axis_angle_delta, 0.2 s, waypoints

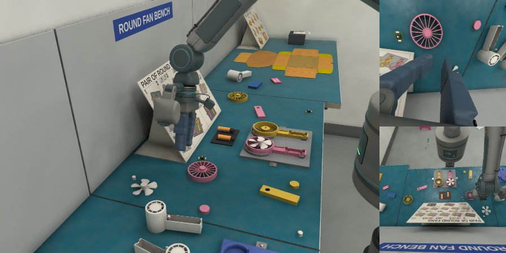R 624 280 108, -2 25 -97, -6 97 25, 23. Base. Camera 203 977 594, 43 -77 -46, -88 -48 -3

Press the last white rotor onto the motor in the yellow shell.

position: 3.3 4.5 -1.3; rotation: 0.00 -0.05 -1.00 8.5
base: 0.0 0.0 0.0
